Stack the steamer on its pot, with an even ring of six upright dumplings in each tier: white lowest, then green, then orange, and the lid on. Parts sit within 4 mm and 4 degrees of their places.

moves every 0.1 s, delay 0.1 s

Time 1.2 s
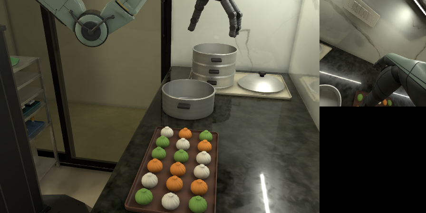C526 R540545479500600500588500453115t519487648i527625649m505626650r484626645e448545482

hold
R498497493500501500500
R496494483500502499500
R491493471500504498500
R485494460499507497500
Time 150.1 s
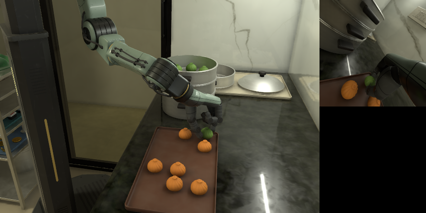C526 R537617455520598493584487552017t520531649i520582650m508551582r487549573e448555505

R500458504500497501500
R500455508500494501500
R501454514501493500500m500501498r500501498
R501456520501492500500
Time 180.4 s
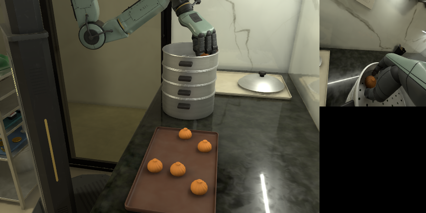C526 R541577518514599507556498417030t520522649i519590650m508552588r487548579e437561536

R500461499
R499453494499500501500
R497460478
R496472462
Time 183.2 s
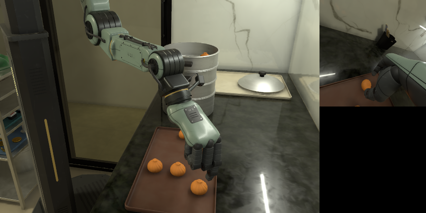C526 R525614395501600499552498415030t520522649i519590650m508552589r487548579e455546489

hold
hold
hold
hold
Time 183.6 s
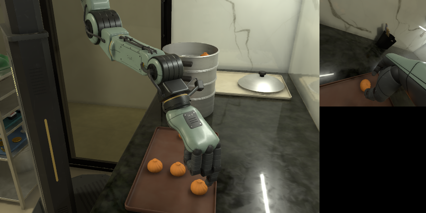C526 R525614395502600498552497415030t520522649i519590650m508552589r487548579e455546490

R500512500
R500523500
R500523500
R501515499
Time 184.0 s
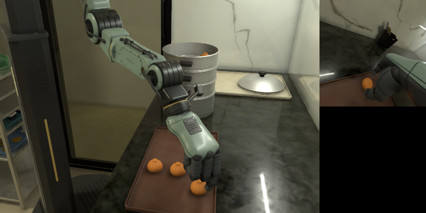C526 R525621395502600498552498415030t520522649i519590650m508552589r487548579e456545488

R500508500
hold
hold
hold
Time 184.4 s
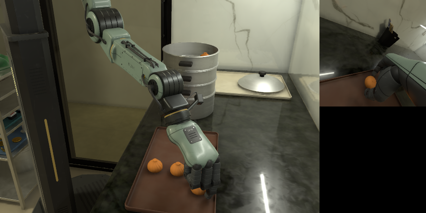C526 R525624395502600498552497415030t520522649i519590650m508552589r487548579e457544488

Rt500502500i500497500
Rt500506500i501494500
Rt500509500i501491500
Rt500511500i501489500
Rt500504500i500495500
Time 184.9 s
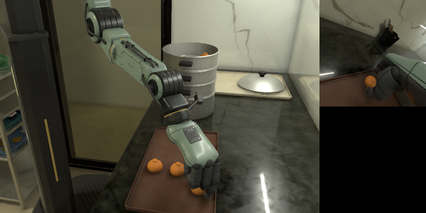C526 R525624395502600498552497415021t520528649i520584651m508552589r487548579e457544488

Rt500502499i500495499m500500499r500500499
R500500500500501501500t500505498i500493498m500500496r500500496
R500494500i501494498
R500484501500500500500t500510498i501492498m500500496r500500496
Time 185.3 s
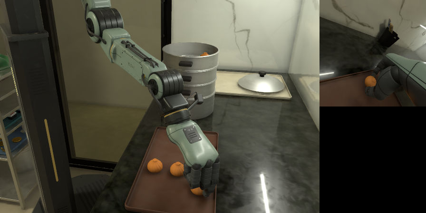C526 R525624395501600498552498414020t520528649i520582650m508552587r487548577e457545488

R500472505500499500500m500500496r500500497
R500465512500498500500m500500496r500500497
R501464522500496500500t501508499m500500496r500501497
R502468531500495500500
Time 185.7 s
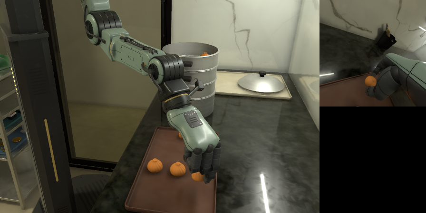C526 R525611399501600497554497416018t519530648i520581650m508552582r487549573e453549495

R502469538501494500500i501492499m500501497r500501498
R502469543501493500500
R502469544501493501500m500501498r500501498
R503470545501492501500
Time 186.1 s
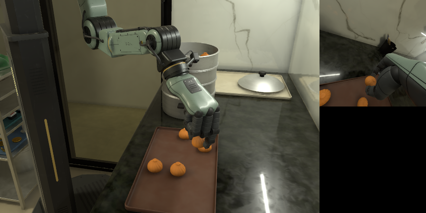C526 R525597416502600497561496421017t520530649i520580650m508553578r487550571e448555506

R503471545501492500500
R502472546501491500500
R502473547501491501500
R503474547502491501500
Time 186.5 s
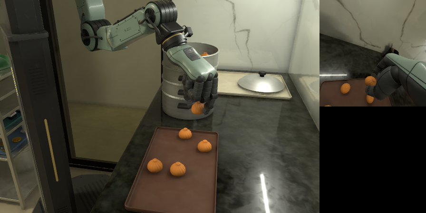C526 R526584437502600497571496429017t520531649i520580650m508553578r487550569e444558515

R503474548502490500500
R503474548501490500500
R502475548501490501500
R502475549501490501500
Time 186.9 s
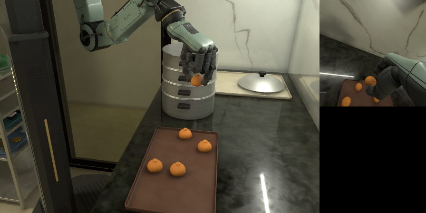C526 R527572458502600497580496440017t520531649i520580650m508553578r487550569e441560521

R503477549502490500500
R503478549502491500500
R503479550501491501500
R503480551501491501500
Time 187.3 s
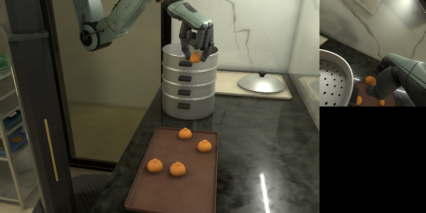C526 R528562480503600498588497452017t520531648i520580650m508553578r487550569e441560525

R503482551501491500500
R503483552501491500500
R503487553501491501500
R503491554502492501500
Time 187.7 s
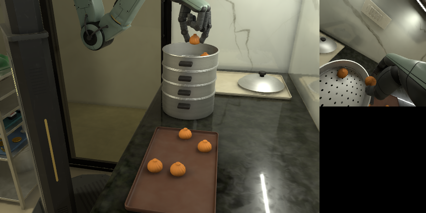C526 R529554502503600497593497464017t520531648i520580650m508553578r487550569e442560530

R503500553502493500500
R503510551501493500500
R502520538501494500500
R501528521501496500500
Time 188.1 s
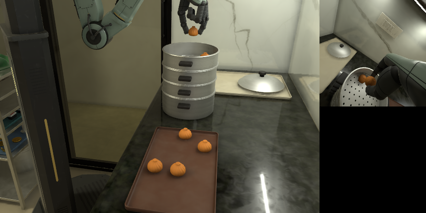C526 R530556525502600498596497474017t520531648i520580650m508553578r487550569e438561534

R500523509501497500500
hold
R501502500
hold
